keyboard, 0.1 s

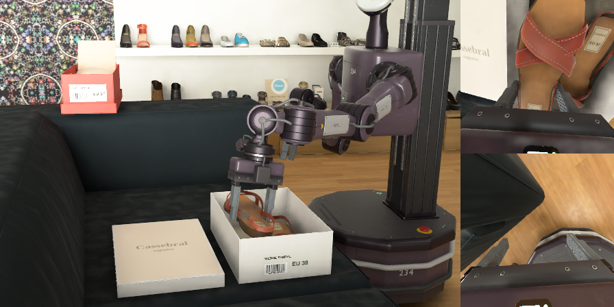R 201 511 1902, -22 96 -19, 32 26 91, 110. L 46 445 1166, -12 98 -17, 94 17 29, 67. Camera 537, 0 25 97, 100 -1 0

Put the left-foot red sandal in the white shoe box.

L> a1 f17 x11
